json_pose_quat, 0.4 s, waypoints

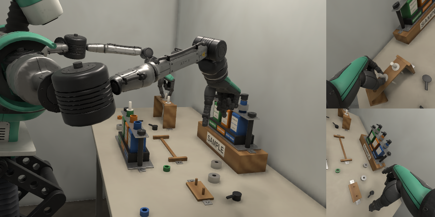R 508 -382 1038, 0 -1 -100, 91 42 -1, 71, tips 15 -12 123, 15 105 124, 6 43 75, -10 41 66, -21 39 59. L 721 263 937, -1 1 -100, -89 46 1, 0, tips 15 -37 124, 16 -60 126, 7 -44 69, -10 -41 62, -21 -40 56. Base. Camera -45 -1045 1293, 48 83 -27, 87 -49 6
{"right": {"position": [0.508, -0.382, 1.038], "rotation": [0.002, 0.538, 0.843, -0.005], "gripper": 0.071, "thumb": [0.015, -0.012, 0.123], "index": [0.015, 0.105, 0.124], "middle": [0.006, 0.043, 0.075], "ring": [-0.010, 0.041, 0.066], "little": [-0.021, 0.039, 0.059]}, "left": {"position": [0.721, 0.263, 0.937], "rotation": [0.001, 0.519, -0.855, -0.006], "gripper": 0.000, "thumb": [0.015, -0.037, 0.124], "index": [0.016, -0.060, 0.126], "middle": [0.007, -0.044, 0.069], "ring": [-0.010, -0.041, 0.062], "little": [-0.021, -0.040, 0.056]}, "base": [0.000, 0.000, 0.000]}

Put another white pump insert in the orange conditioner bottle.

{"right": {"gripper": 0.072, "middle": [0.006, 0.043, 0.074], "ring": [-0.010, 0.041, 0.065], "little": [-0.021, 0.038, 0.059]}, "left": {"position": [0.713, 0.254, 1.066], "rotation": [0.000, 0.499, -0.867, -0.005], "thumb": [0.015, -0.042, 0.123], "index": [0.016, -0.057, 0.125], "middle": [0.006, -0.044, 0.069], "ring": [-0.010, -0.041, 0.061]}}
